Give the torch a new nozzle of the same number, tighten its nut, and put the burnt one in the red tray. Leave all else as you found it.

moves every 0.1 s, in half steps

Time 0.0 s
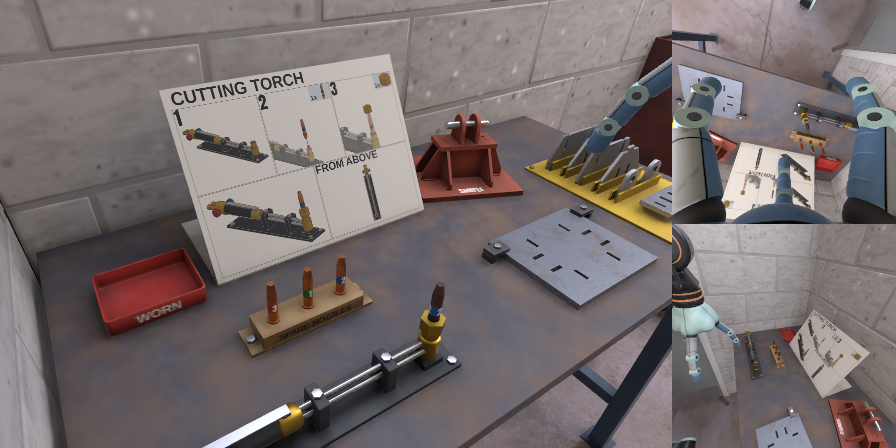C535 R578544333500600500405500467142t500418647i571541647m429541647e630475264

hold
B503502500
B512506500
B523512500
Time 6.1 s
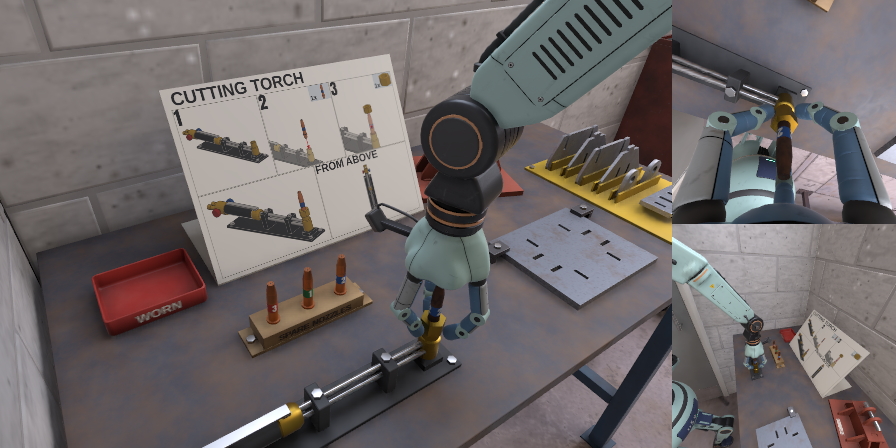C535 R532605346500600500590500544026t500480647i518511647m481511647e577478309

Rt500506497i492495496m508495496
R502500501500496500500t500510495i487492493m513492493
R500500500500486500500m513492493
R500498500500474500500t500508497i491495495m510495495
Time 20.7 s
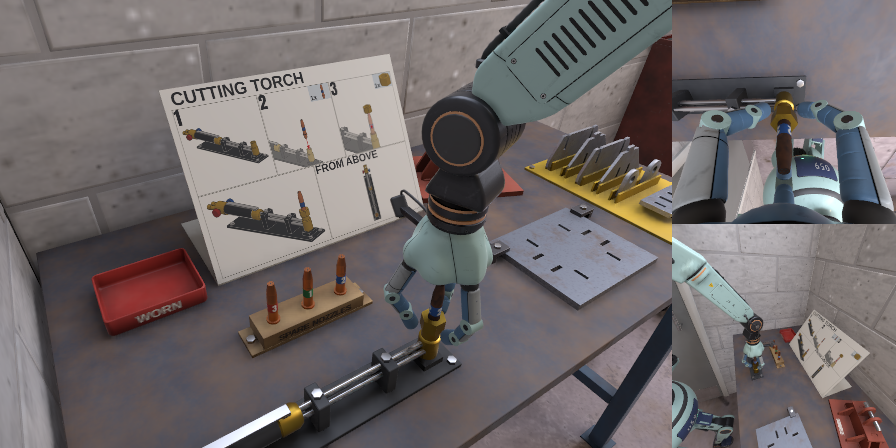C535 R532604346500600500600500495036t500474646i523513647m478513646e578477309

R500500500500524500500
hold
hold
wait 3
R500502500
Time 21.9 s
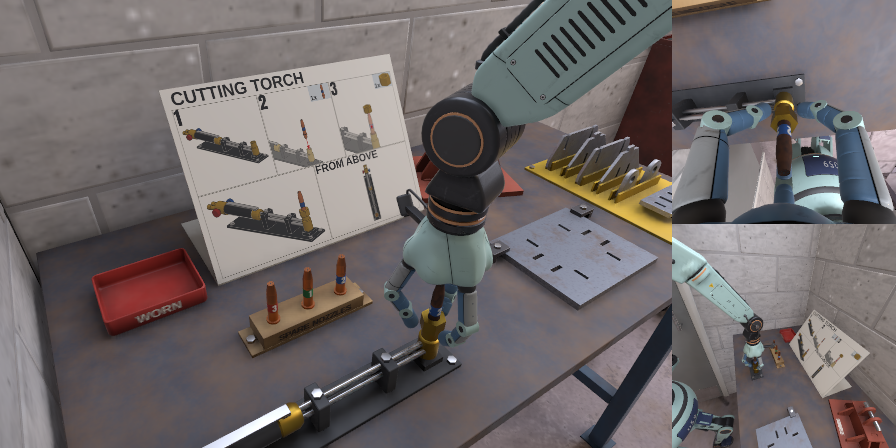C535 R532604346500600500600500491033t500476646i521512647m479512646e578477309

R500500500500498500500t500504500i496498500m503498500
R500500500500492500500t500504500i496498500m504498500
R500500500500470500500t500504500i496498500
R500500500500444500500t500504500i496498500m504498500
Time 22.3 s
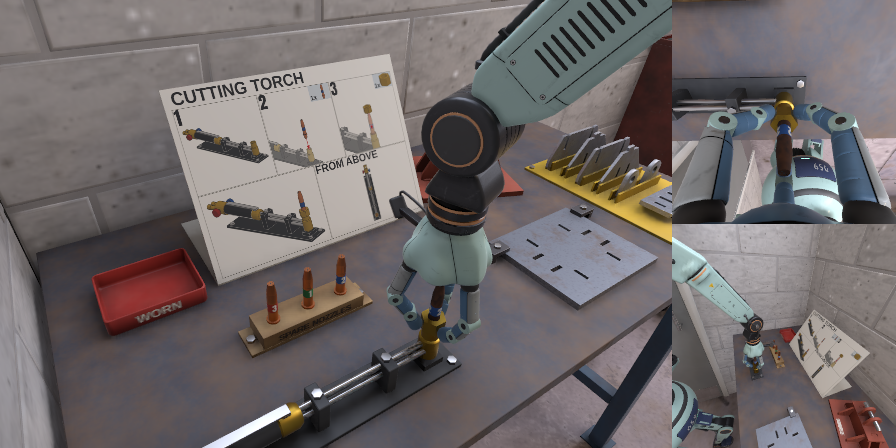C535 R532604346500600500600500508025t500480647i518511647m482510646e578477309

R500500500500418500500t500501500i498498499m501499500
R500500500500398500500t500505498i493495496m506496497
R500500500500388500500t500509496i488492493m512494494
R500500500500386500500t500510495i487491493m513493493
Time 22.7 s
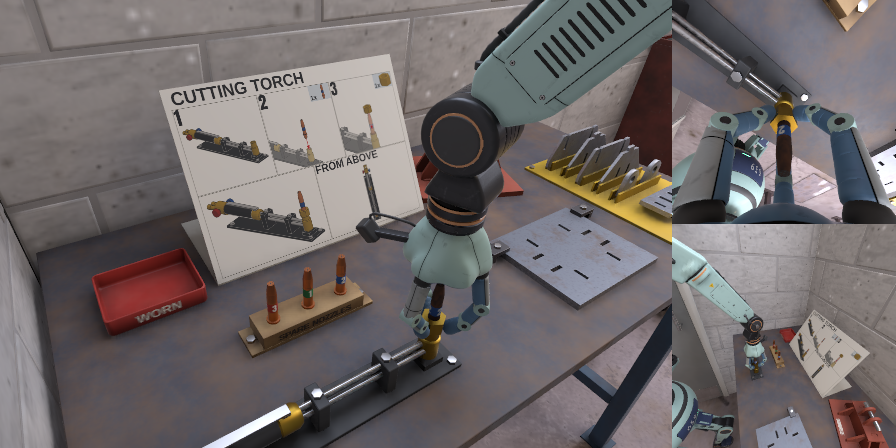C535 R532604346500600500566500575022t500481646i516510646m483509646e578477309

R501498498500386500500
R500498500500386500500
R500498500500386500500i488491493m512494494
R500498500500388500500
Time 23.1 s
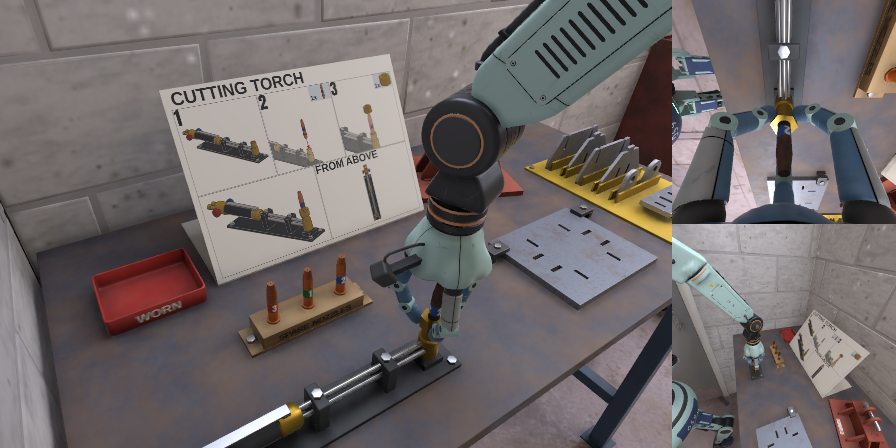C535 R532604346500600500485500599022t500481646i516510646m483509646e578477309

R500498500500384500500
R500498500500386500500
R500498500500388500500
R498498499500386500500
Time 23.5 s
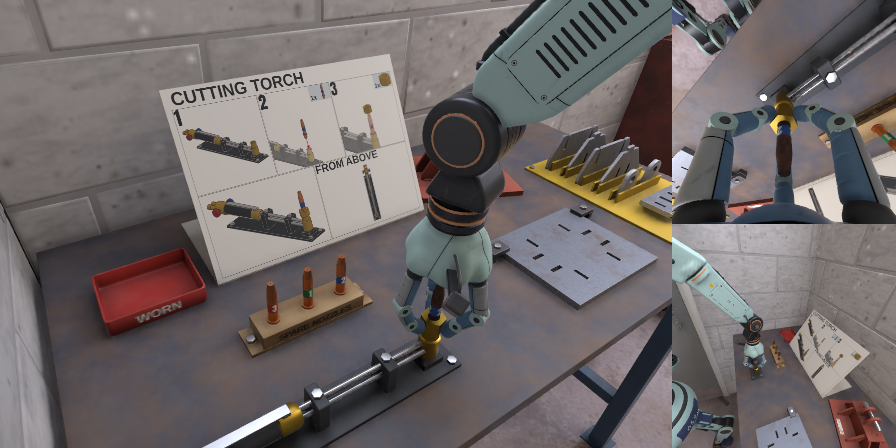C535 R532604346500600500415500552022t500481646i516510646m483509646e578477309

R498498499500388500500
R500498500500386500500
R500498500500384500500
R500498500500388500500
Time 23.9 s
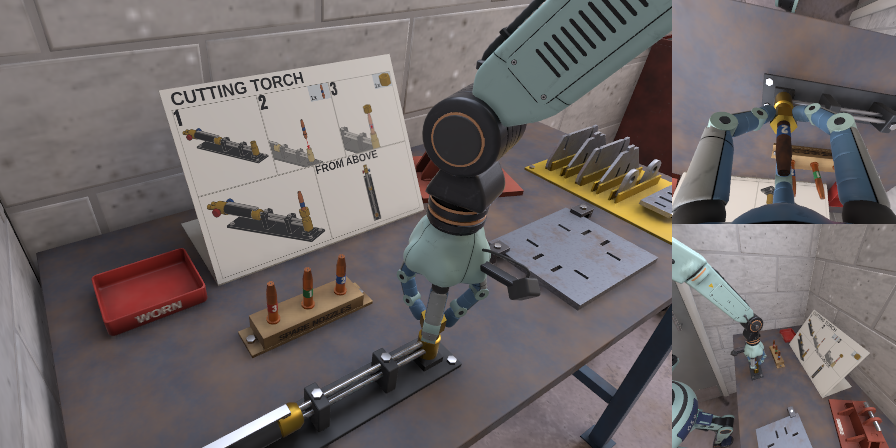C535 R532604346500600500402500479022t500481646i516510646m483509646e578477309

R500498500501386498500i489491494m513495494
R500498500501386498500
R500498500500384500500
R501498498500386500500
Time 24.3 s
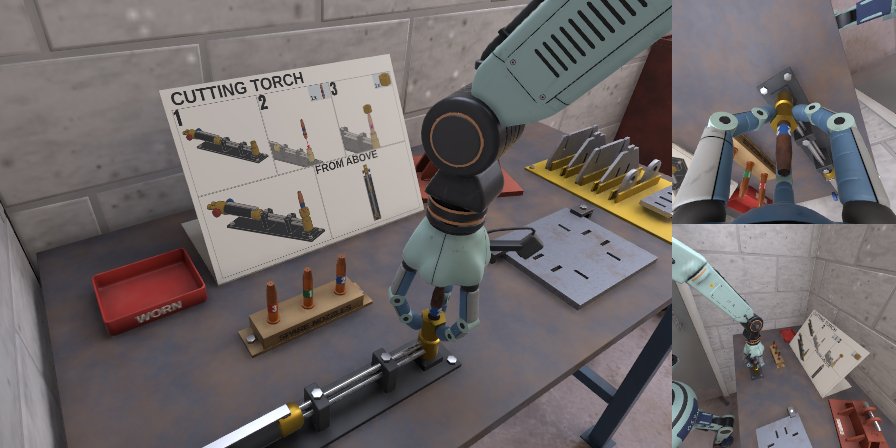C535 R532604346500600500462500407022t500481646i516509646m484509646e578477309

R501498498500386500500
R500498500500384500500
R500498500500384500500
R500498500500392500500
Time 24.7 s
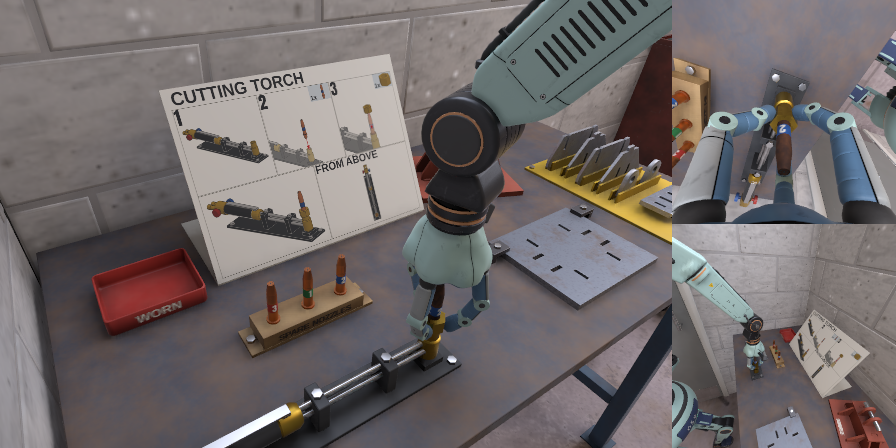C535 R532604346500600500537500407022t500481646i517509646m484509646e578477309

R500498500500436500500
hold
R500498500500496500500t500508497i490492495m509495496
Rt500506497i493494496m507496497
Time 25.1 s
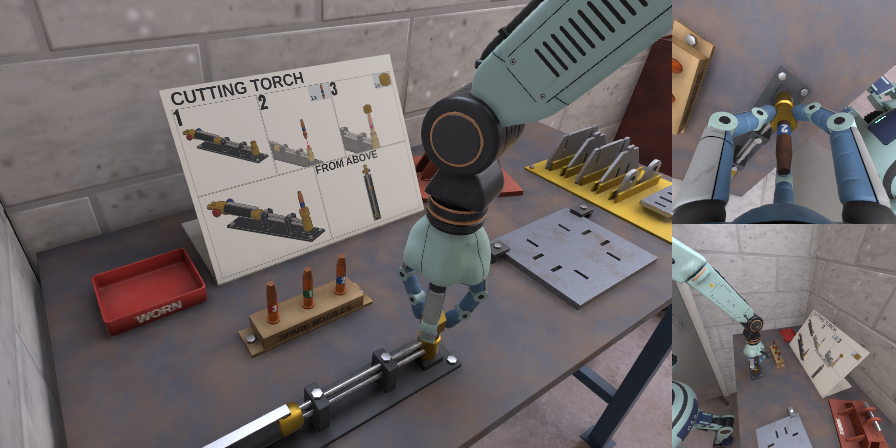C535 R532604346500600500562500422022t500481646i517509646m484509646e578477309

hold
Rt500507497
hold
R500498500500502500500t500503499i496497498m504498498
R500498500500506500500t500499500i499500500m500499500
R500498500500522500500t500498500i502501500m498501500
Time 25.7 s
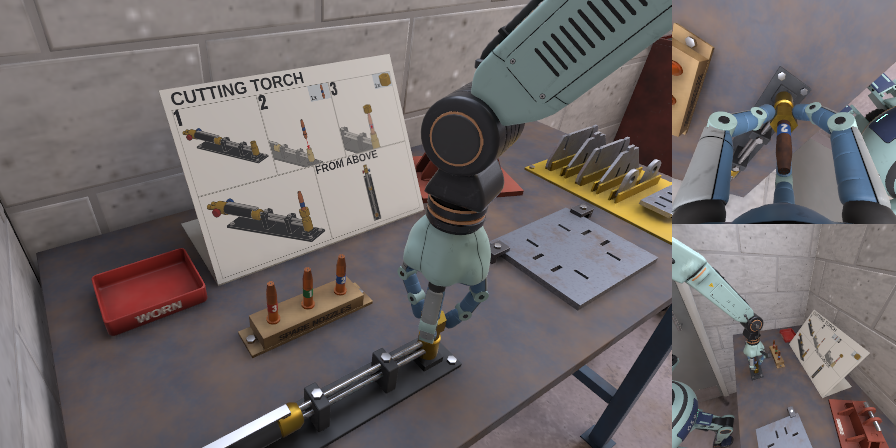C535 R532604346500600500560500420024t500480646i518510647m483510646e578477309

R500500500500550500500t500496500i504502500m496502500
R500500500500576500500t500496500i504502500m496502500
R500500500500598500500t500497500i504502500
R500500500500606500500t500498500i502502500m497502500
